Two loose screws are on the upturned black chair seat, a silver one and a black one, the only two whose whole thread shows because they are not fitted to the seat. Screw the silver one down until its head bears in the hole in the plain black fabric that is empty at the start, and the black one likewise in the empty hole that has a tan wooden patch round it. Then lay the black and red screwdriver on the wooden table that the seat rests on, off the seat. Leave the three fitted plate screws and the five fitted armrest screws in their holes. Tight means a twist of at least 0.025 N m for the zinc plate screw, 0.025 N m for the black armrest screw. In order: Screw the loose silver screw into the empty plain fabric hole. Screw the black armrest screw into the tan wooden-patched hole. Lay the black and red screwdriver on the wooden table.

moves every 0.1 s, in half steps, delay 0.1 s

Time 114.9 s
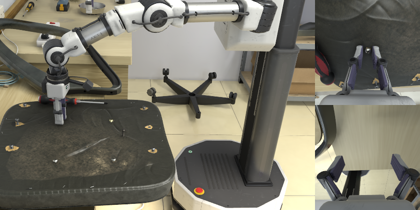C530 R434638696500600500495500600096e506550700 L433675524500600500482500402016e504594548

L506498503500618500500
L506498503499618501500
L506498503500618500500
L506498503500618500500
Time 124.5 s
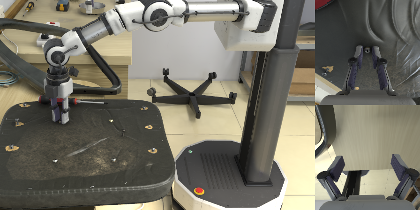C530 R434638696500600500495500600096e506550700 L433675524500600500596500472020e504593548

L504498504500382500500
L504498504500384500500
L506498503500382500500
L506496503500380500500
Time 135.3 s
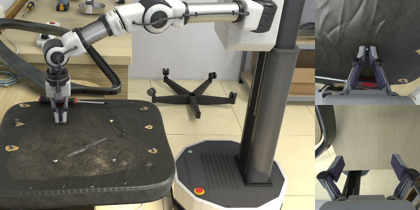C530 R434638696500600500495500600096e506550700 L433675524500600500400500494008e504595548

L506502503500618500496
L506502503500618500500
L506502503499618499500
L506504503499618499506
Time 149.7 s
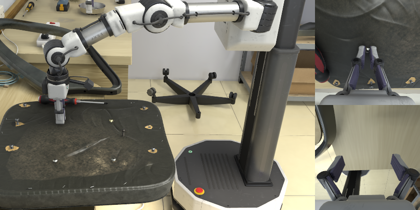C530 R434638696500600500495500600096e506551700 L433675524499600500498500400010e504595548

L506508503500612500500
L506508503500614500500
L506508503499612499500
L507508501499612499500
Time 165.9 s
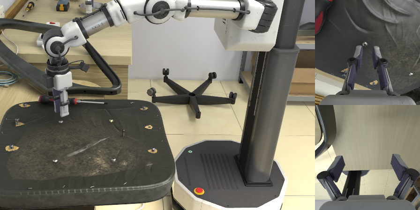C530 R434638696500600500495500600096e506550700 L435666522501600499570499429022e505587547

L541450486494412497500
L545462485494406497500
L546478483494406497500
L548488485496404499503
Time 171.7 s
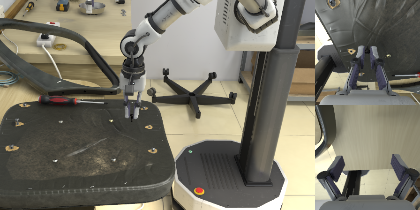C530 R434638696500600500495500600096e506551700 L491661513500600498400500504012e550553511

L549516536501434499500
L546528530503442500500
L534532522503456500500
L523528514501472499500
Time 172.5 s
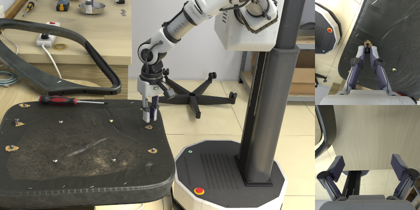C530 R433638696500600500495500600096e506551700 L503669522501600500416501446012e556558505

hold
L503504500499500501500
L501508499
L503508500
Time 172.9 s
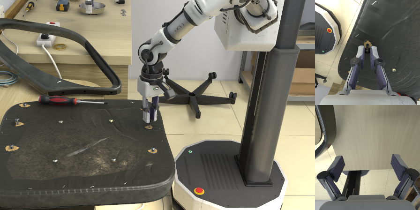C530 R434638696500600500495500600096e506551700 L504670521500600500416500446012e556558505

L503506500
hold
L501502501
hold
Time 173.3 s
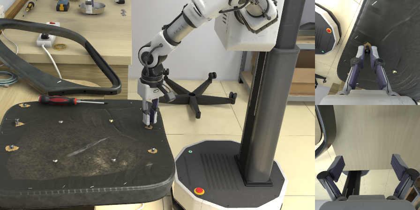C530 R434638696500600500495500600096e506551700 L504671521500600500416500446012e555559505

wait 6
L501498501
hold
hold
hold
L501500501499546501505
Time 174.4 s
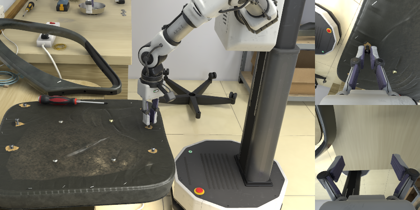C530 R434638696500600500495500600096e506551700 L504671521500600500416500446012e555559505

L501500501500594503500
L501502501500612500500
L501502501500612500500
L501502501500612500500
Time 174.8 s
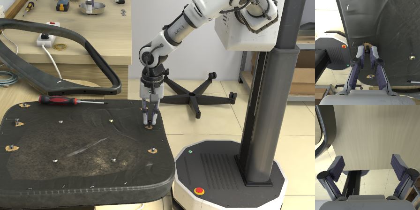C530 R434638696500600500495500600096e506551700 L504671521500600500400500508012e555559505

L501502501500612500500
L501502501500614500500
L501502501500614500500
L503502500500614500500
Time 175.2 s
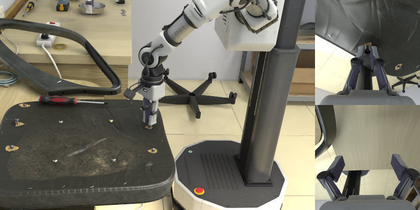C530 R434638696500600500495500600096e506551700 L504671521500600501439499579012e555559504

L503502500499614501500
L503500500499614501500
L503500500499614499500
L501502501499614499500
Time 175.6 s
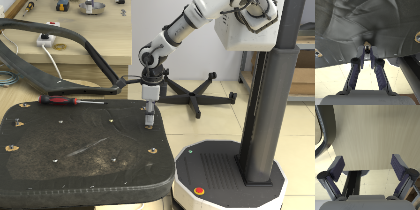C530 R434638696500600500495500600096e506551700 L503671521500600501518499598012e555560504

L503502500499616501500
L503500500499616501500
L503500500500614500500
L503500500499612499500
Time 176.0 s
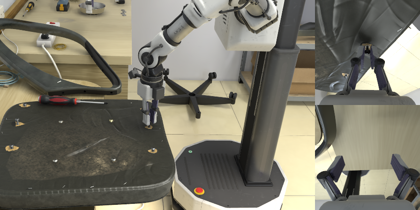C530 R434638696500600500495500600096e506551700 L504672521500600501586499551012e555559505

L503500500499614501500
L503500500499616501500
L503500500500614500500
L503500500500614500500
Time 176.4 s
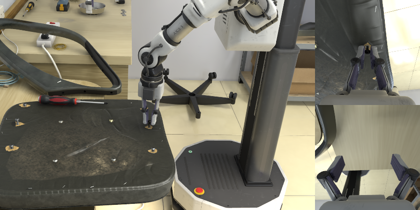C530 R434638696500600500495500600096e506551700 L504672521501600500595500469012e555559505

L503500500499612501500
L503500500499614501500
L503500500500616500500
L503500500499614499500
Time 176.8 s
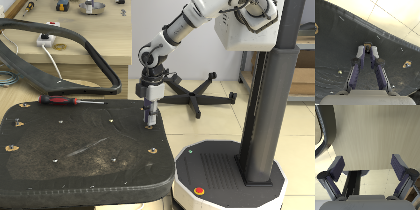C530 R434638696500600500495500600096e506551700 L504672521500600500540500408012e555559505

L503500500499606501500
L503500500500568500500
L503500500500524500500
hold
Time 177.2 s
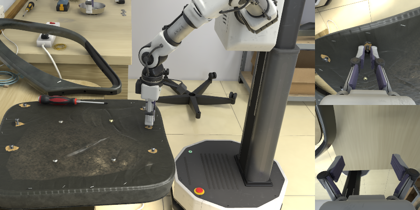C530 R434638696500600500495500600096e506551700 L504672521500600500481500402012e555559505

hold
L501500501500454500510
L501500501500408500508
L503500500500388500500
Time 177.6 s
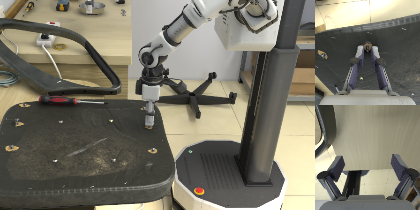C530 R434638696500600500495500600096e506551700 L504672521500600500503500400020e555559505

L504496501500388500500
L503496503500388500500
L503496503500390500500
L503498503499388499500
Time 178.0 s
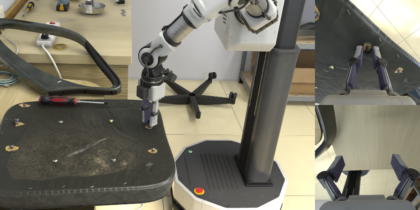C530 R434638696500600500495500600096e506551700 L504672521500600500576500435020e555559505

L503498503500388500500
L503498503500388500500
L504496501500388500500
L503496500500388500500
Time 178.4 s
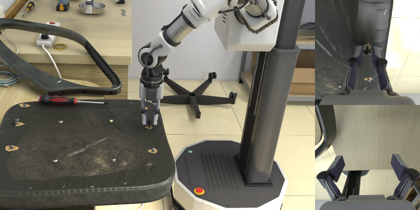C530 R434638696500600500495500600096e506551700 L504672521501600500599499513020e554559505

L501498501500388500500
L503498503500388500500
L503498503500388500500
L504496501500388500500
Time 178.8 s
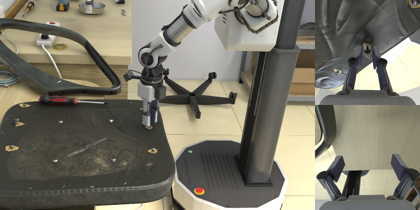C530 R434638696500600500495500600096e506551700 L504672521500600501557499582020e555559505

L503496500500388500500
L503498503500388500500
L503498503500390500500
L503498503500390500500
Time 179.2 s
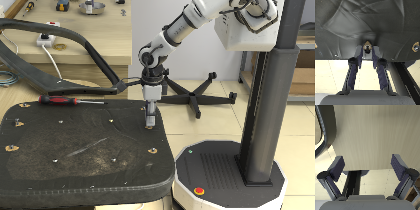C530 R434638696500600500495500600096e506551700 L504672521500600500477500597020e555559504

L503496500500398500500
L503496500500434500500
L501498501500476500500
hold
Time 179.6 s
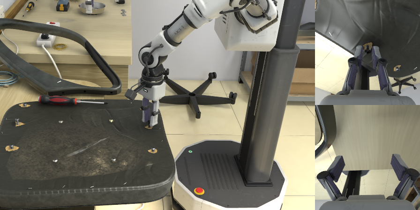C530 R434638696500600500495500600096e506551700 L504671521500600500426500567020e555559504

hold
L504498501500548500488
L504496501500594500500
L503496503500610500500
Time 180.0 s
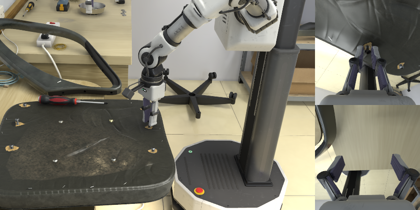C530 R434638696500600500495500600096e506551700 L504672521500600501444500583012e555559504

L503496503500610500500
L504496501500610500500
L504496501500612500500
L504496501500612500500
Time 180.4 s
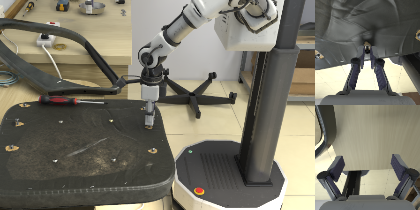C530 R433638696500600500495500600096e506551700 L504672521500600501523499597012e555559505

L504496501499612501500
L504496501499612501500
L504496501500612500500
L504496501500610500500
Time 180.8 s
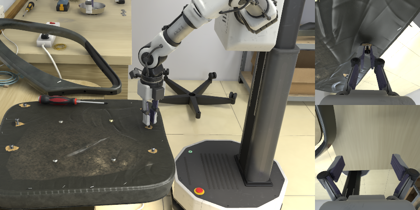C530 R434638696500600500495500600096e506551700 L504672521500600501588499548012e555559504

L504496501500610500500
L504496501497612500500
L504496501497612500500
L503496500500612500500
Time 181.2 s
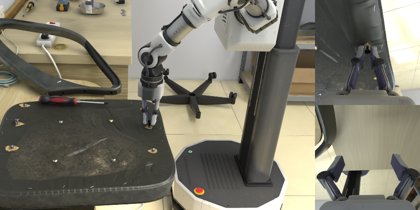C530 R434638696500600500495500600096e506551700 L504672521500600500594499467012e555559505

L503496500500610500500
L504496501500612500500
L504496501500612500500
L504496501500612500500
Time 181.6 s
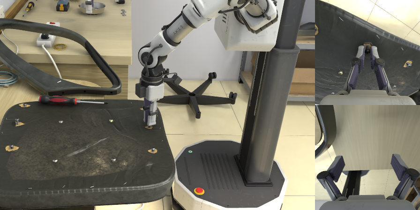C530 R434638696500600500495500600096e506551700 L504672521500600500538500408012e555559505

L504496501499602501500
L503496500500566500500
L503496500500524500500
hold
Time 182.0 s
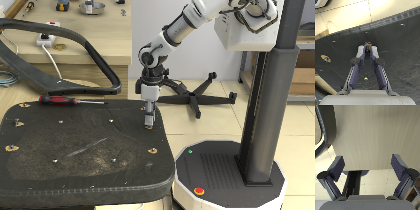C530 R434638696500600500495500600096e506551700 L504672521500600500480500402012e555559505

hold
L504496501500450500510
L504496501500402500508
L504496501499382499500
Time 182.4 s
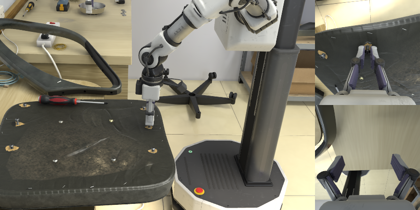C530 R434638696500600500495500600096e506551700 L504672521500600500503500400015e555559504

L503498503499380499500
L501498501500382500500
L501498501500382500500
L503498503500382500500
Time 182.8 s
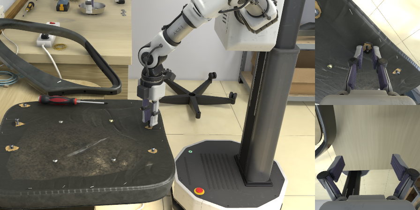C530 R433638696500600500495500600096e506551700 L504672521501600500580500439020e555559505

L503498503500382500500
L503498503500380500500
L504496501500380500500
L504498501500382500500
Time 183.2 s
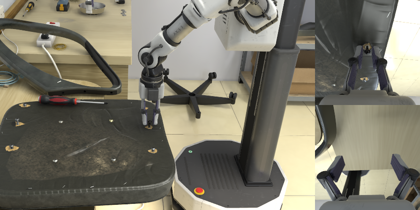C530 R434638696500600500495500600096e506551700 L504672521501600501597499523020e555559505

L501498501500382500500
L501498501500382500500
L503496503500384500500
L503498503500384500500
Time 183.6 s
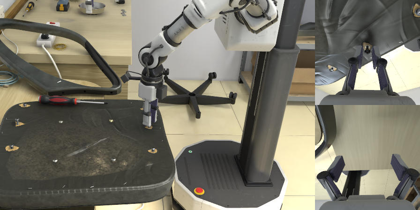C530 R434638696500600500495500600096e506551700 L504672521500600501543499590020e555559504

L503498500500384500500
L503498500500382500500
L503496503500382500500
L503496503500382500500
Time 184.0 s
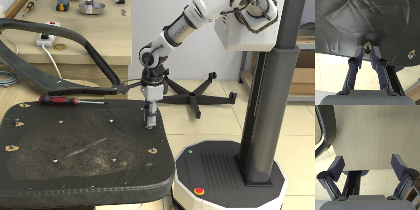C530 R434638696500600500495500600096e506551700 L504672521500600501458499591020e556560504

L503498503500382500500
L503498500500380500500
L503498500500382500500
L503498503501380501500
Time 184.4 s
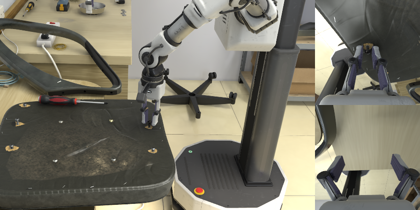C530 R434638696500600500495500600096e506551700 L504672521500600500403500525020e555559504

L503498503501382501500
L501496501500384500500
L501496501500390500500
L503498503500430500500
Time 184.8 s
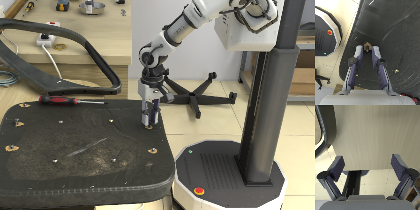C530 R434638696500600500495500600096e506551700 L504672521500600500419500441020e555559504

L504498501500476500500
hold
hold
L503498503499550501488
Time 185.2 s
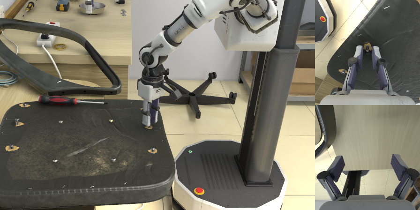C530 R434638696500600500495500600096e506551700 L504672521500600500433500426020e555559504

L503498503499598501500
L501498501500616500500
L503498503499618499500
L503498503500618500500
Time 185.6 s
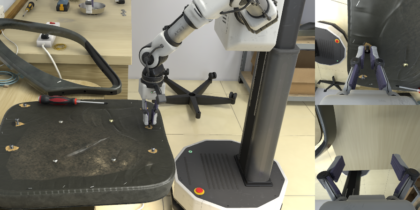C530 R434638696500600500495500600096e506551700 L504672521499600500401499486012e555559504

L503498503500618500496
L504498501500620500500
L504498501499618499500
L504498501499616499500
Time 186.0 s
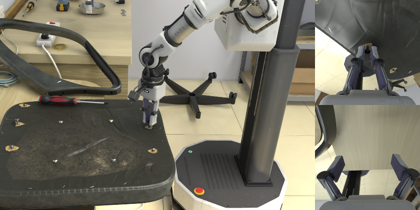C530 R434638696500600500495500600096e506551700 L504672521499600501427499568012e556560504

L503498503500618500500
L503498503500618500500
L504498501500620500500
L504498501500618500500
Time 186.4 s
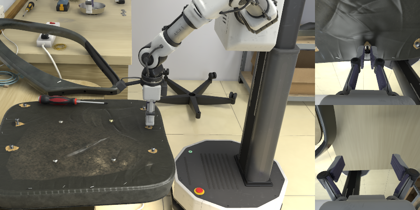C530 R434638696500600500495500600096e506551700 L504672521500600501506499600012e555559504

L504498501499618501500
L504498501499618501500
L504498501499616499500
L504498501499618499500
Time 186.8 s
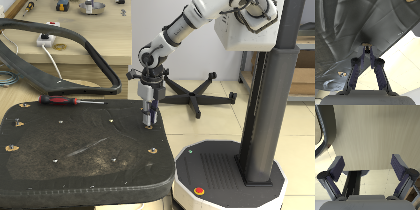C530 R434638696500600500495500600096e506551700 L504672521500600501581499559012e555559504

L504498501500618500500
L504498501500620500500
L504498501500620500500
L504498501500618500500
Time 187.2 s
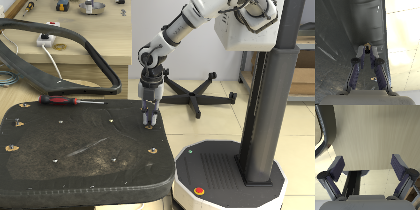C530 R434638696500600500495500600096e506551700 L504672521501600500597499474012e554559505

L504498501500618500500
L504498501499618501500
L504498501499616501500
L504498501500618500500
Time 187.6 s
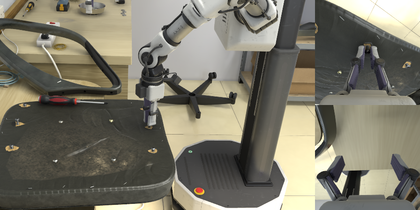C530 R434638696500600500495500600096e506551700 L504672521500600499541499409012e555559505

L504498501500610500500
L504498501500570500500
hold
hold
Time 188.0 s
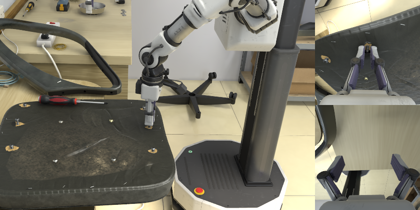C530 R434638696500600500495500600096e506551700 L504672521499600500479500402012e555559504

hold
L504498501500450500510
L504498501500402500508
L503498503500382500500
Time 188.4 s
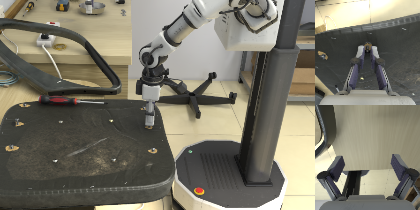C530 R434638696500600500495500600096e506551700 L504672521500600500503500400019e555559504

L501498501500382500500
L501498501500382500500
L501496501500382500500
L503496503500382500500
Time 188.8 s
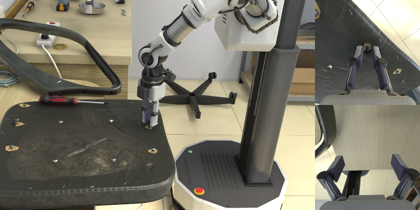C530 R434638696500600500495500600096e506551700 L504672521500600500579500439020e555559505

L504498501500382500500
L504498501500382500500
L501498501500384500500
L501498501500382500500
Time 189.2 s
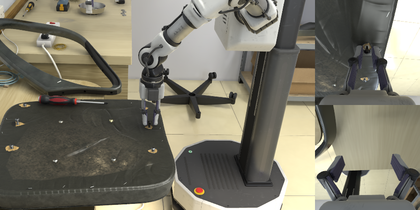C530 R434638696500600500495500600096e506551700 L504672521500600500597500522020e555559505

L503498503500382500500
L503496503500382500500
L504496501500382500500
L503498500500384500500
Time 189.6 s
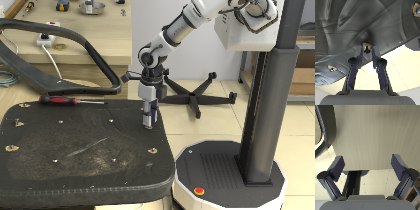C530 R434638696500600500495500600096e506551700 L504672521500600500544499590020e555559505

L501498501500382500500
L503498503500382500500
L503498503500382500500
L504498501500382500500
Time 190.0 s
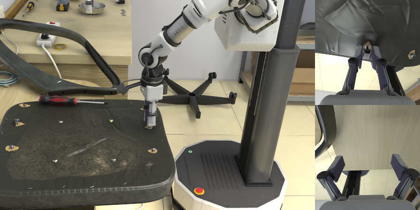C530 R434638696500600500495500600096e506551700 L504672522500600501458500591020e555559505

L503498500500382500500
L501498501500384500500
L503498503499382501500
L503496503499382501500
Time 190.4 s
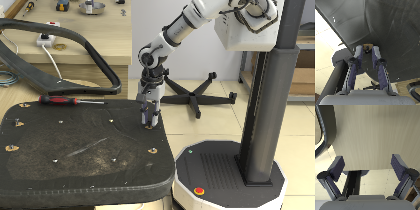C530 R434638696500600500495500600096e506551700 L504672521500600500403500526020e555559505

L503496503501382501500
L503498500501382501500
L503498500500390500500
L503498503500432500500
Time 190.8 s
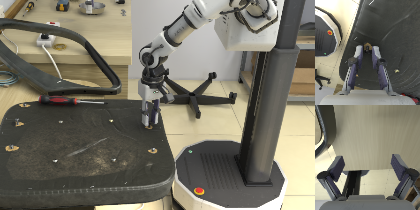C530 R434638696500600500495500600096e506551700 L504672521499600500419500442020e555560504

L503498503500474500500
hold
hold
L501496501500550500488
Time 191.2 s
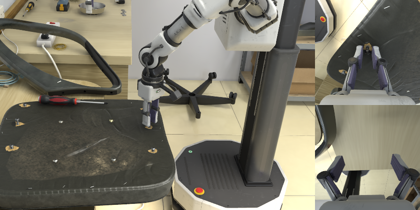C530 R434638696500600500495500600096e506551700 L504672521500600500432500426020e555559504

L501496501499600501500
L503496503499618501500
L503498503500618500500
L503498503499620499500
